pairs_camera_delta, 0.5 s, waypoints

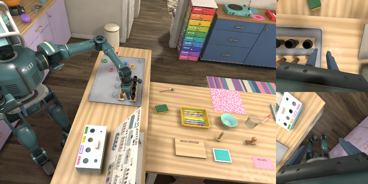R -540 125 803, -7 68 73, -67 51 -54, 110. L -58 30 1319, 10 72 68, -26 68 -68, 29. Base. Camera 1084, 7 -69 -72

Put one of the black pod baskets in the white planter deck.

R: position x=+0 y=+0 z=+0 | L: position x=+25 y=-33 z=+40 rotation rx=+0.6 ry=-6.3 rz=-8.6 | base forward=+0 left=+0 turn_left=+0.0
